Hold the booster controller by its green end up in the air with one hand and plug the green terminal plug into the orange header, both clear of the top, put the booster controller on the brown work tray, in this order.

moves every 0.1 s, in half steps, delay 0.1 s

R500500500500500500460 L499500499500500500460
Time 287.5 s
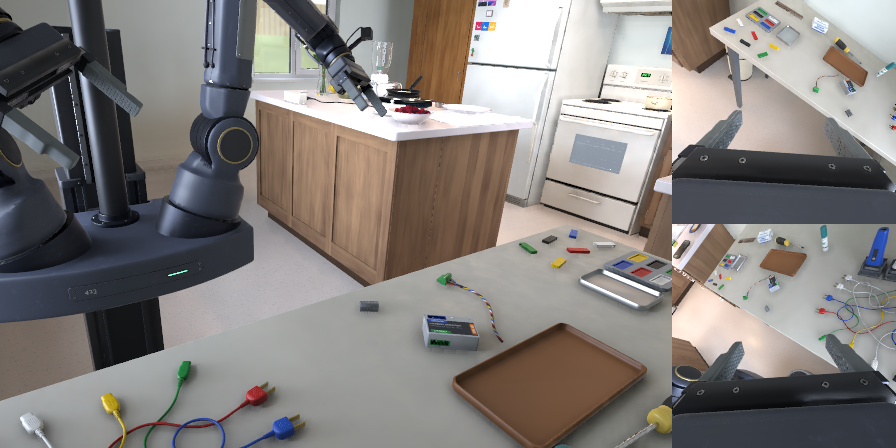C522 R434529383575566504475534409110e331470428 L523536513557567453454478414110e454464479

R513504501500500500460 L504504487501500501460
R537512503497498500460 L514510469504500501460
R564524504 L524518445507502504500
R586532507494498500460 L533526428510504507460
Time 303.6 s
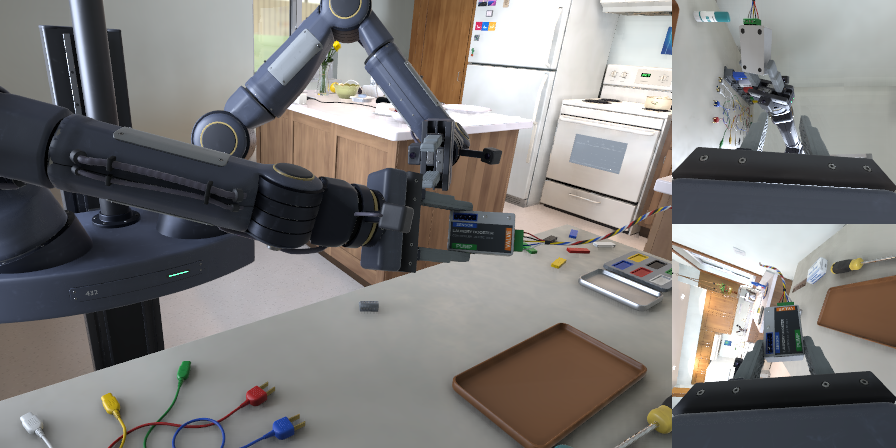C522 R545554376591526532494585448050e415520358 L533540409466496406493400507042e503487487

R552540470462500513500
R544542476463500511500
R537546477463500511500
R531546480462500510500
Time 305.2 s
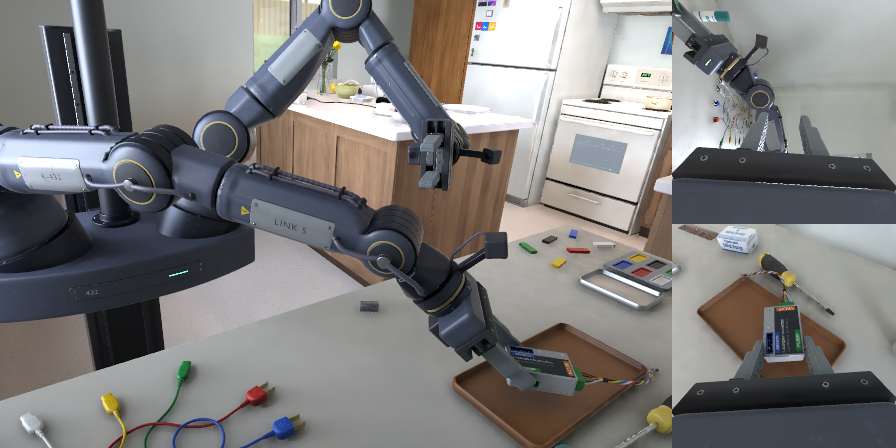C522 R561594364575565486481500402050e443541393 L533540409466496406493400507042e503487487

R490524501
R493514501
hold
hold
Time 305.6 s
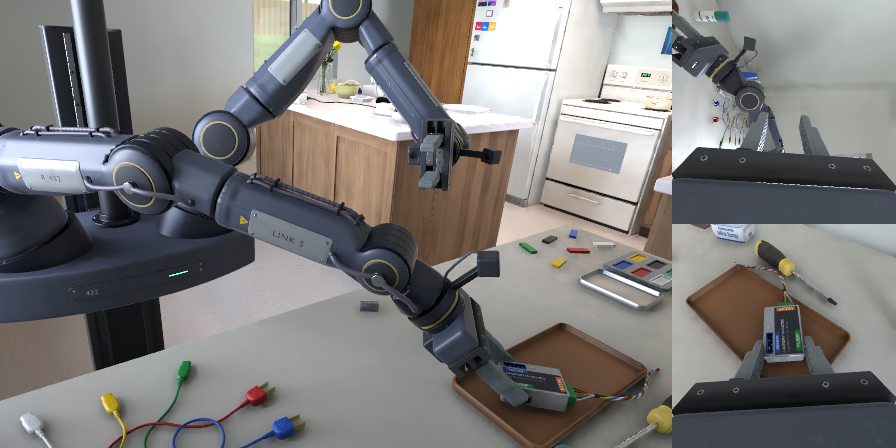C522 R561598364575565486481500402050e443541392 L533540409466496406493400507042e503487487

hold
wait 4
R496498501499500499516
hold
R496496501500500500500
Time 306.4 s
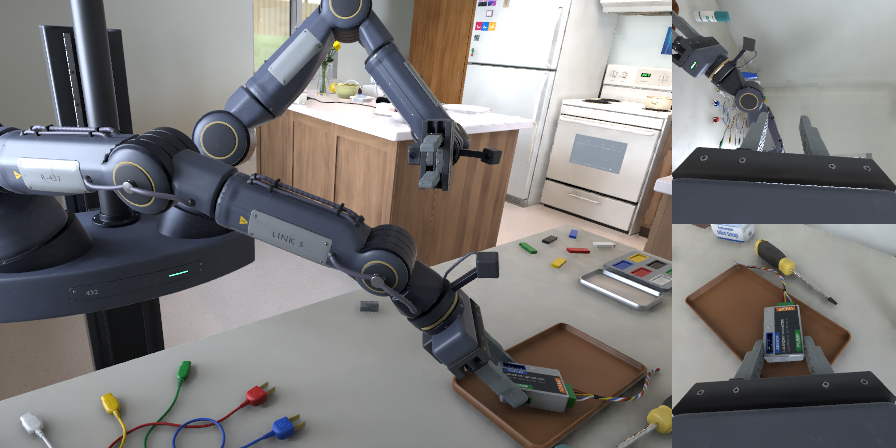C522 R560598364575564485481500402050e443541393 L533540409466496406493400507042e503487487

hold
hold
hold
R490490501
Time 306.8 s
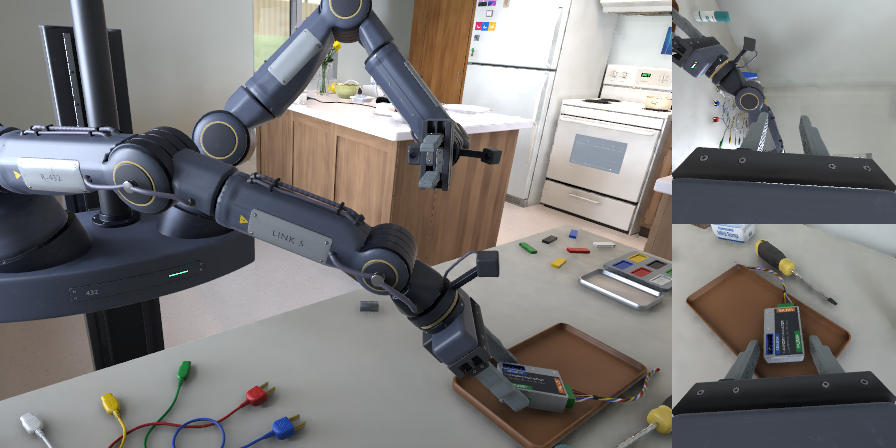C522 R561598364575565486481500402066e443541393 L533540409466496406493400507042e503487487

R486474503
R479446504
R470426507e483410508
R467414507e480408517
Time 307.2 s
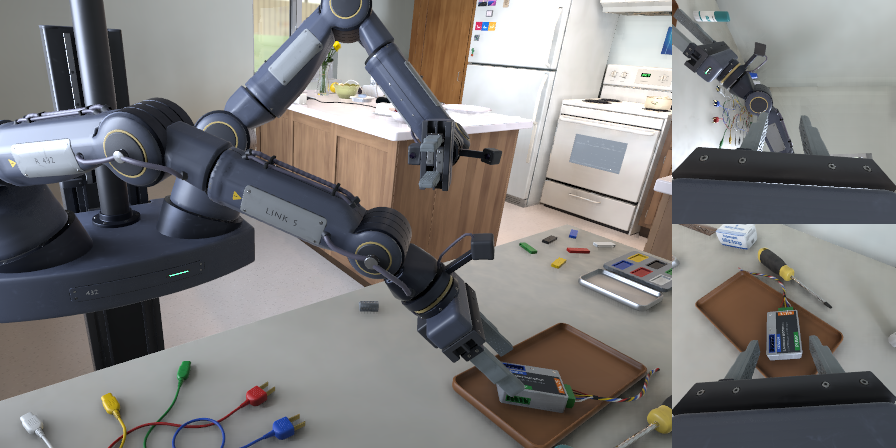C522 R556586365575564486481500402066e440526393 L533540409466496406493400507042e503487487

R469418506e479422521
R473432504e482440521
R477452503e487460518
R484468501e493476513
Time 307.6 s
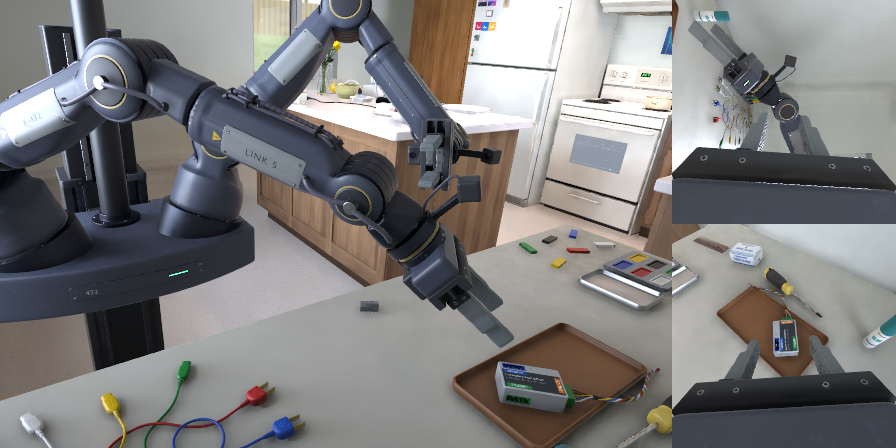C522 R551574366575564486481500402066e436512397 L533540409466496406493400507042e503487487

R493484501
hold
R497498500
hold
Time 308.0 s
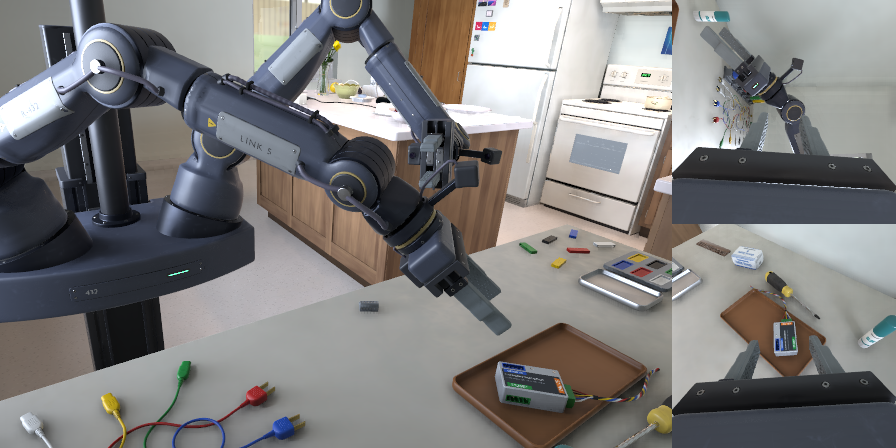C522 R551572366575565486481500402066e435510398 L533540409466496406493400507042e503487487

hold
hold
hold
hold
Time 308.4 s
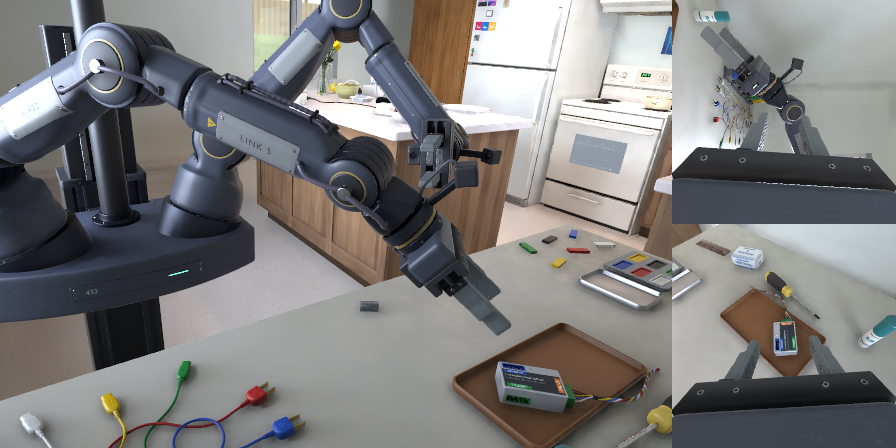C522 R551572366575565486481500402066e435510398 L533540409466496406493400507042e503486487

hold
hold
hold
hold
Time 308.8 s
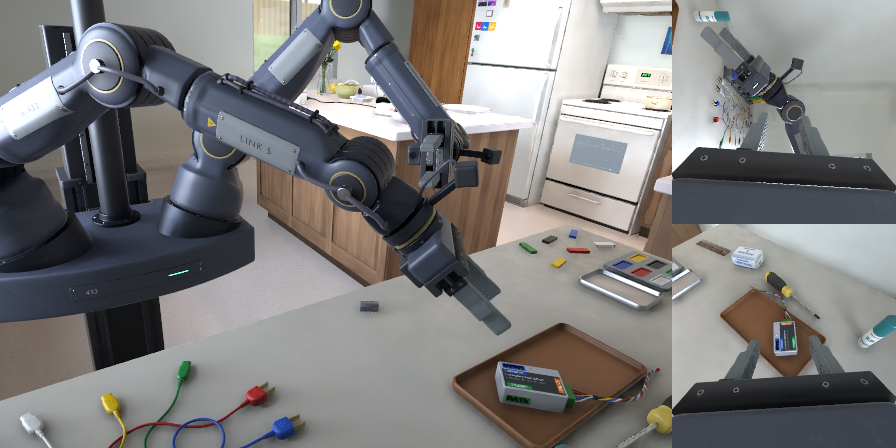C522 R551572366575565486481500402066e435510398 L533540409466496406493400507042e503486487

done
